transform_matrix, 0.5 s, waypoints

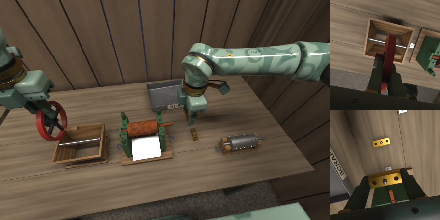R 441 -139 165, 0 1 -100, -100 -2 0, 56. L 425 270 267, 1 1 -100, 2 -100 -1, 12. Base. Head -8 51. Camera 145 -12 577, 62 -9 -78, -14 -99 0
right matrix: 0.017 -1.000 0.002 0.441 -1.000 -0.017 0.008 -0.139 -0.008 -0.002 -1.000 0.165; gripper: 0.056
left matrix: 1.000 0.024 0.005 0.425 0.024 -1.000 0.009 0.270 0.005 -0.009 -1.000 0.267; gripper: 0.012
base: 0.000 0.000 0.000
head: -0.146 0.892

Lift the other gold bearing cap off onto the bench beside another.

right matrix: 0.017 -1.000 0.003 0.442 -1.000 -0.017 0.005 -0.146 -0.005 -0.003 -1.000 0.048; gripper: 0.045
left matrix: 1.000 0.024 0.005 0.425 0.023 -1.000 0.009 0.270 0.005 -0.009 -1.000 0.267; gripper: 0.000
head: -0.144 0.891
